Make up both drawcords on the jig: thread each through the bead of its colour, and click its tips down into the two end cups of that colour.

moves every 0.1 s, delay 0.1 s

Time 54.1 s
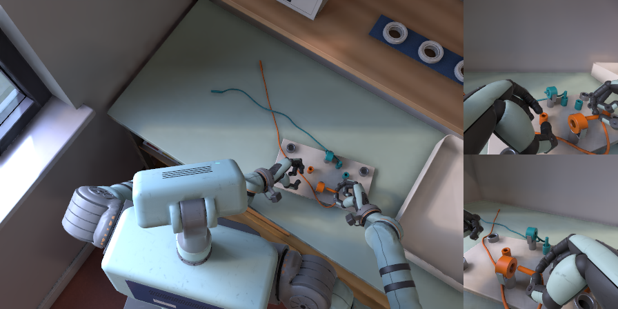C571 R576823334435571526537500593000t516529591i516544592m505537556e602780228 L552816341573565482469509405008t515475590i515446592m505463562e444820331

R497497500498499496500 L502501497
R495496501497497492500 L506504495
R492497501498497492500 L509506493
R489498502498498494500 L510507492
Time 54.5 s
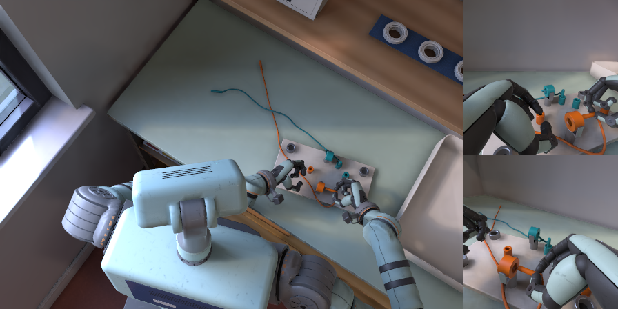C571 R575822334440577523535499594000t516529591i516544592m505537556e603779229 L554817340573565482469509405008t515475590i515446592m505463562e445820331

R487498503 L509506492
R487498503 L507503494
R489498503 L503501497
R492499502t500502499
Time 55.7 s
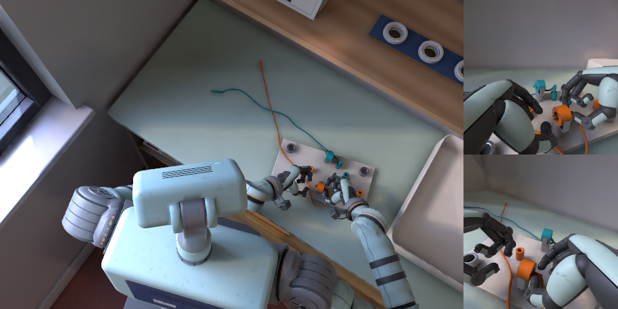C571 R569823336442579521534500594007t515525591i515552592m505538558e603784232 L558820337573565482469509405008t515475590i515446592m505463562e448820328

R501500498t500501500m500500502
R504501497
R506501496m500500502
R507501496
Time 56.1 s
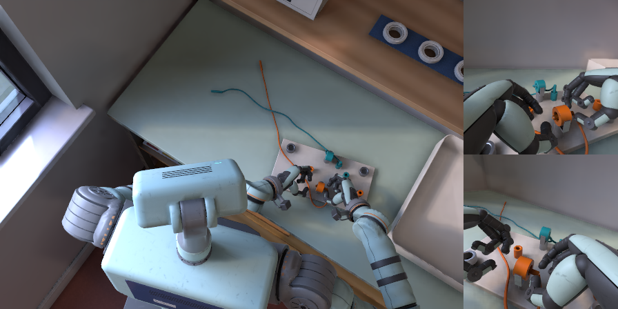C571 R570823335442579521534500594007t515526591i515553592m505538560e603783232 L558820337573565482469509405008t515475590i515446592m505463562e448820328

hold
hold
Rm500499501
Rt500504500i501495500
hold
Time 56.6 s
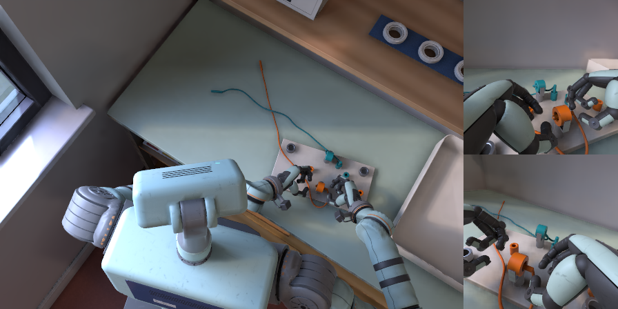C571 R572824334442579521534500594006t515526591i515553592m505537562e603782231 L558820337573565482469509405008t515475590i515446592m505463562e448820328

Rt500504500i501495500m500500501
Rt500503500i500495500
Rt500503500i500495500
Rt500503500i501495500
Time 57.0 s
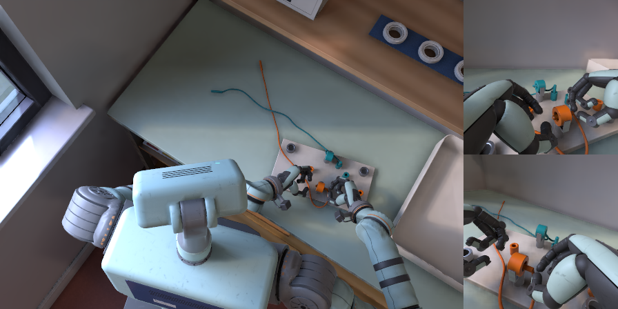C571 R572824334442579521534500594000t515531591i516546592m505537562e603782231 L558820337573565482469509405008t515475590i515446592m505463562e448820328

Rt500504500
Rt500504500
R498498500t500500499i500499499
R495498501t500502498i500496498m500500499
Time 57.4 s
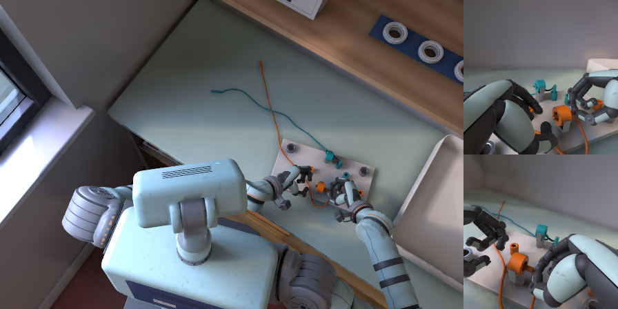C571 R572824334442579521534500594000t515534591i517543592m505537563e603782231 L558820337573565482469509405008t515475590i515446592m505463562e448820328

R492498501t500503497i500495497m500500497
R491498502t501506497i501494496
R493498502t501506497i501494496m500500497
Rm500500497
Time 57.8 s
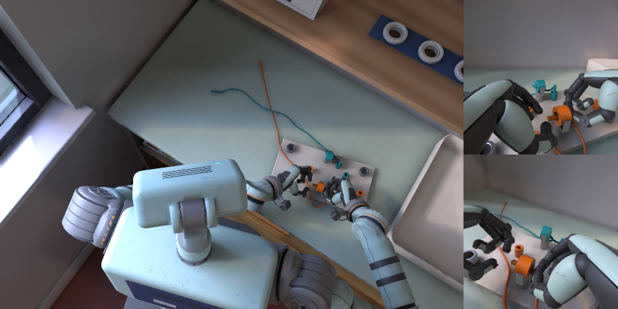C571 R569824335442579521534500594000t515534590i516542591m505537560e602784232 L558820337573565482469509405008t515475590i515446592m505463562e448820328

Rt501506497
Ri499495497m500500497
hold
Rm500500497
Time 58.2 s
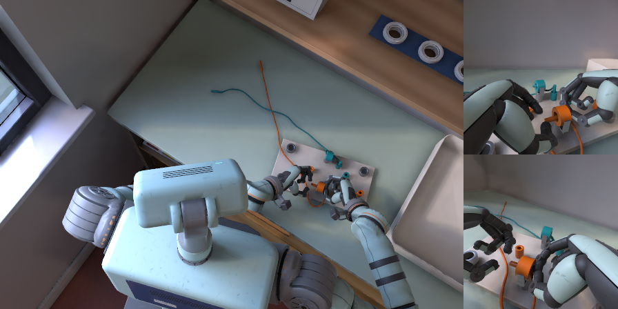C571 R569824335442579521534500594000t515534590i518541591m505537556e602784232 L558820337573565482469509405008t515475590i515446592m505463562e448820328

hold
R499499499t501504498i499496498m500500498 L498499500
Rt501506497i499495497m500501498
hold
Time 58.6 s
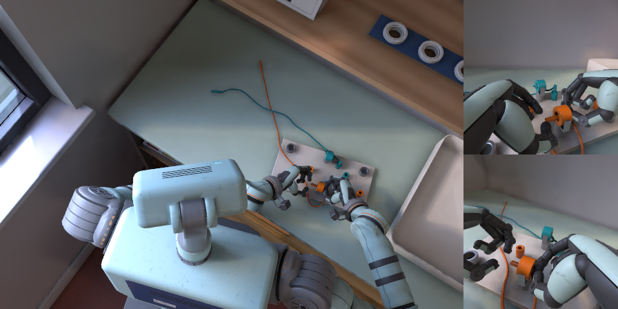C571 R569824335442579521534500594000t514534590i517541591m505537554e602784232 L558820338573565482469509405008t515475590i515446592m505463562e448820328

hold
L502500501499504496500
L506503502497509492500
L507505502497509491500e492493522
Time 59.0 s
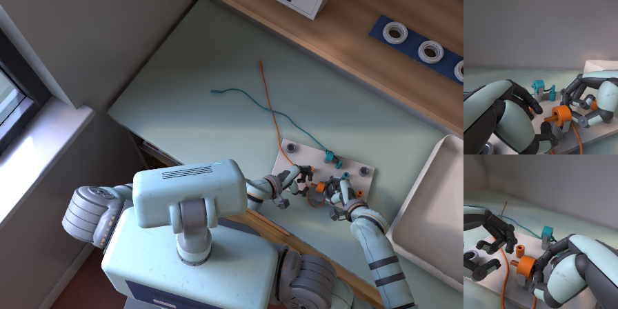C571 R569824335442579521534500594000t514534590i518541591m505538553e602784232 L559821338575562478465509407008t515475590i515446592m505463562e447820330

L507505502497508492500e495493517
L505504500498505495500e498496508
L503502499
hold
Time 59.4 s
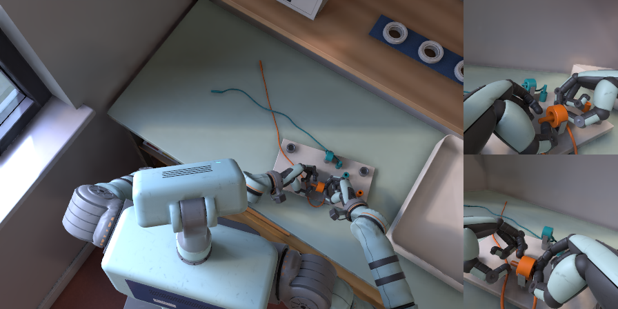C571 R569824335442579521534500594000t514534590i518541591m505538553e602784232 L562823338578554468457509410008t515475590i515446592m505463562e445817336

L499499499
Lt500498500i500503500
Lt500496500i501505500
Li501505500
Lt500497500i501505500
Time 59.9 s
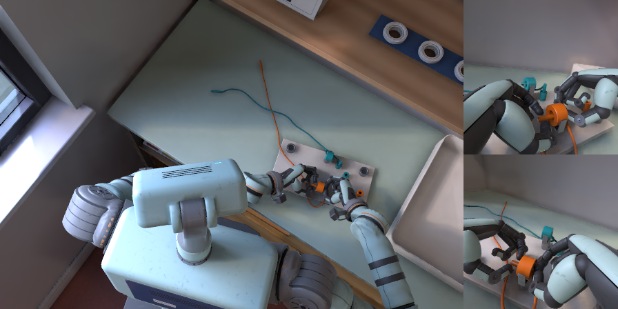C571 R569824335442579521534500594000t514534590i518541591m505538553e602784232 L562824338578554468457509410004t515473590i515449592m505463562e445817336

Li500505500
Lt500498500i500505500
Lt500497500
Lt500500499i500502498
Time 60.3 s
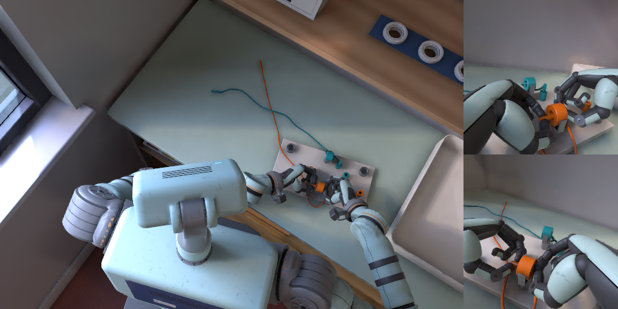C571 R569824335442579521534500594000t514534590i518541591m505538553e602784232 L562824338578554468457509410000t515471591i515454592m505463562e445817336

Lt500498498i501503497m500500499
Lt500495497i501505496m500500497
hold
Rt501502498i499498498m500499502 Lt501494498i501506498m500500497
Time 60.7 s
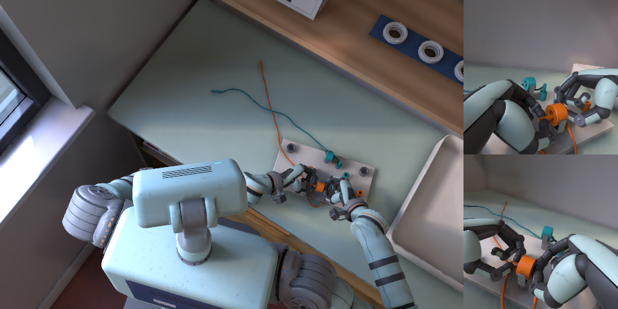C571 R569824335442579521534500594000t514534590i518541591m505538553e602784232 L562824338578554468457509410000t515471590i516455591m506463560e445817336

Rt500496500i498505500m500500505 Lm500500497
Rt500492501i498511501m500498507
Rt500492501i498511501m500500505 Li501506497m500500497
hold
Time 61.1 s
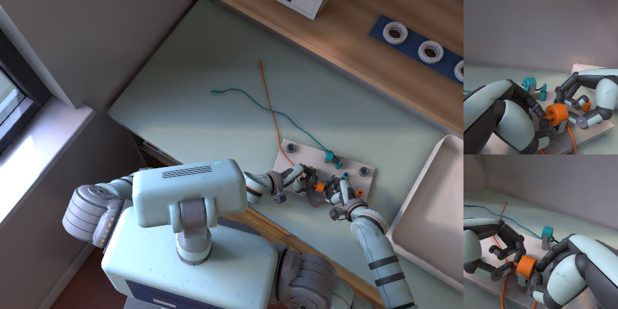C571 R569824335442579521534500594001t514529591i515548591m505536558e602784232 L562824338578554468457509410000t515470590i516455592m506463557e445817336

Rm500500502
Rm500500502 Lm500500498
hold
R499495499m500500502 L496499500
R499491499 L492498502
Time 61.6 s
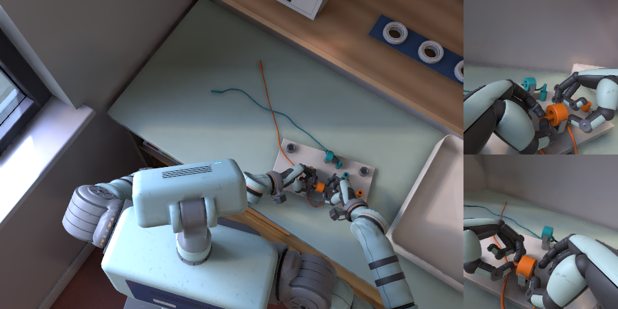C571 R569824335442579521534500594007t514525591i515554592m505537561e602784232 L562824338578554468457509410000t515470590i516455592m506463554e445817336

R498484499 L486496506501499500500
R497477500 L482494510501498502500
R493473504501499501500 L482488516502496505500
R489474508501499504500 L484481521503493507500e499495510
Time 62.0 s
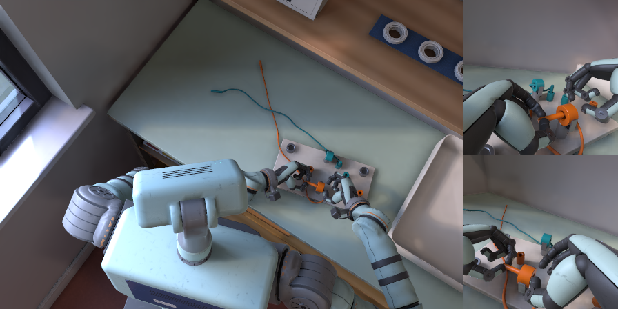C571 R569818335442579521534500594007t514525591i515554592m505536562e604781232 L557823341578555470458509410000t515470590i516455592m506463553e441818337

R485480515502500507500 L488477525504491509500e507494509
R481486521504500510500 L491477525505490510500e512494507
R480492525505499513500e498526524 L493481518504492508500
R481496525505499514500e494528524 L495487510502495505500
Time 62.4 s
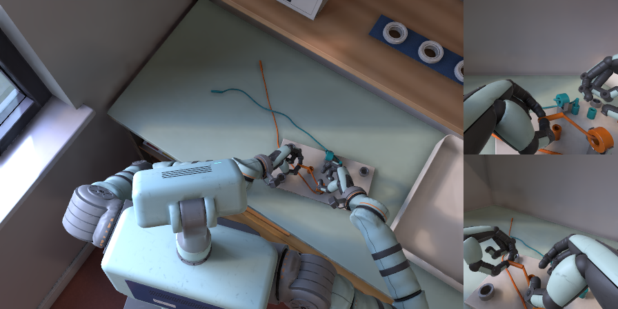C571 R562809342435572523533500594007t514525591i515554592m505536562e607782240 L551814352573566483469510406000t515470590i516455592m506463553e442815341

R485497519504499511500 L497493505
R490498511502500506500 L498497501501499500500
R495498504501500502500
L499498499
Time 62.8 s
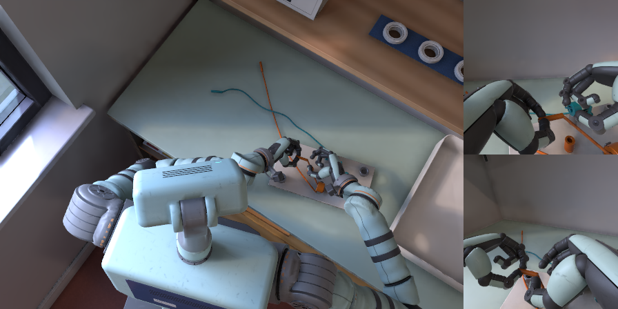C571 R556808351424559525532500595007t514525591i515554592m505536562e605791248 L550812355570570487473510404000t515470590i516455592m506463553e444814341

hold
hold
hold
hold
R496501502500501501500
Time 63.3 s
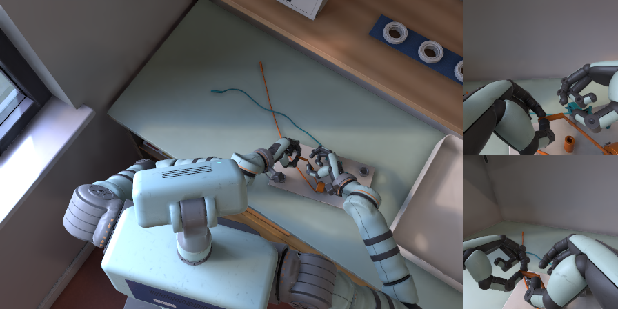C571 R556808351424559526532500595007t514525591i515554592m505536562e605792248 L550812355570570488473511404000t515470590i516455592m506463553e444814341

R493503505
R493505505501502501500
R494506504
R496505502
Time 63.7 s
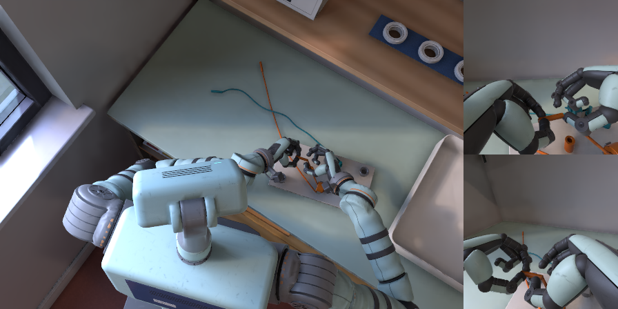C571 R554810353423558527533500594007t514525591i515554592m505536562e603795249 L550812355570570488473511404000t515470590i516455592m506463553e444814341

R498503500t500503500i500497500
Rt501505500i501495500
Ri501495500
Rt500503500i501494500
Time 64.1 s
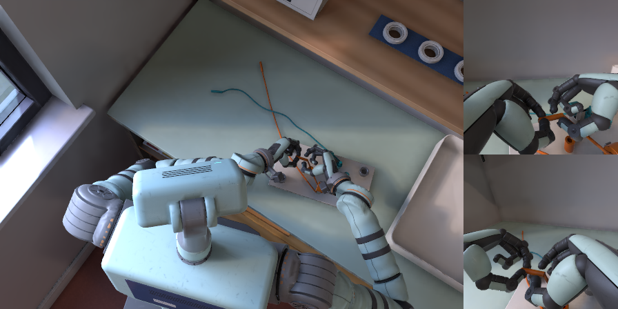C571 R553812353423558528534500594004t514527591i515552592m505536562e601797249 L550812355570570488473511404000t515470590i516455592m506463553e444814341

Rt500502500i501494500
Rt500502499i501495499
Rt500499499i500499499
Rt500501498i500497498m500500499
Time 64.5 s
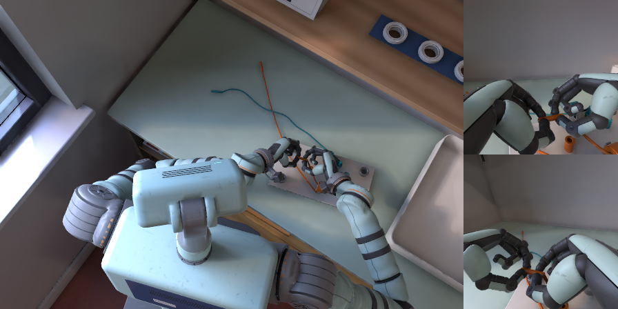C571 R553812353423558528534500594000t515530591i516546593m505536563e601797249 L550812355571570488473511404000t515470590i516456592m506463553e444814341

Rt500504497i500495497m500500497
Rt501506497i501494497
Ri501495497m500500497 Lt501496498i501504497m500499499
Rt500506498i501494497m500500497 Lt500498499i500501499m500499500
